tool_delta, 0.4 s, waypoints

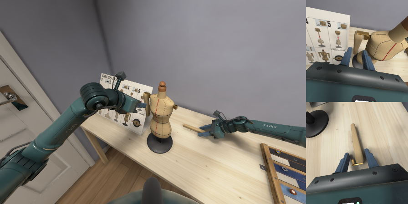R 297 540 414, -62 71 34, 50 2 87, 46. L -56 293 374, 51 60 62, 78 -2 -62, 31. Base. Camera 558, 0 60 80, 100 0 0

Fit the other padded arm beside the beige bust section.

R508502509502500497500 L500500500500500500500 B500500500
